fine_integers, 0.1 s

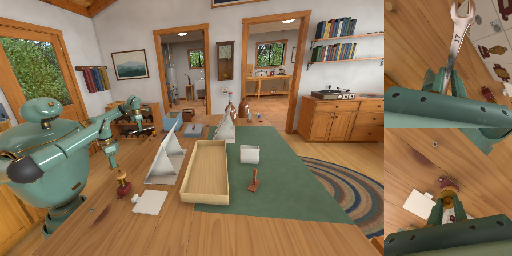R 495 -22 191, 0 0 -100, -78 63 0, 22. L 443 366 230, 0 0 -100, 68 -73 0, 16. Base. Camera 1072 -623 630, -22 91 -36, 98 20 -8
49538,-2222,19135,-13557,28333,27,2243,44268,36583,22984,29204,11573,71,1627,0,0,0

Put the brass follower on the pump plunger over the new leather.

50375,-1005,18378,-13555,28316,32,0,44262,36596,23017,29207,11574,89,0,7,-1,1
